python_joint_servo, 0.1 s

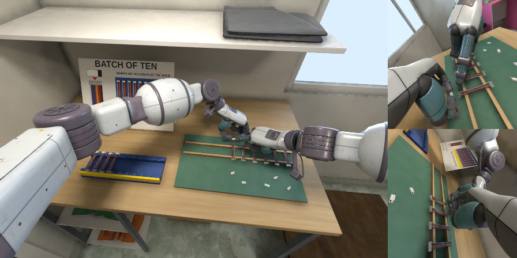R joints 104 69 -109 120 26 -26 29, 663 -249 59, 41 -10 -91, 57 80 17, 0, tips 44 96 117, 40 136 149, 7 50 81. L joints 94 14 -86 68 106 -55 -45, 734 -172 24, -15 -5 -99, -1 100 -5, 3, tips 24 -41 133, 27 -74 135, 9 -56 78. Torso joints 469. Base. Head 0 46. Camera 202 0 631, 70 0 -72, 0 -100 0
right.servo_j([1.821, 1.200, -1.904, 2.091, 0.445, -0.458, 0.511])
right.gripper.move(0.000)
right.move_thumb(0.044, 0.096, 0.117)
right.move_index(0.040, 0.136, 0.149)
right.move_middle(0.007, 0.050, 0.081)
left.servo_j([1.637, 0.241, -1.508, 1.183, 1.858, -0.965, -0.794])
left.gripper.move(0.003)
left.move_thumb(0.024, -0.041, 0.133)
left.move_index(0.027, -0.074, 0.135)
left.move_middle(0.009, -0.056, 0.078)
torso.move(0.469)
base.move(0.000, 0.000, 0.000)
head.move(-0.001, 0.798)

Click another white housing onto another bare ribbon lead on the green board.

right.servo_j([1.744, 1.183, -1.863, 2.085, 0.354, -0.474, 0.574])
right.move_middle(0.007, 0.050, 0.080)
left.servo_j([1.636, 0.224, -1.506, 1.148, 1.882, -1.012, -0.801])
left.gripper.move(0.000)
left.move_thumb(0.025, -0.047, 0.130)
left.move_index(0.028, -0.067, 0.132)
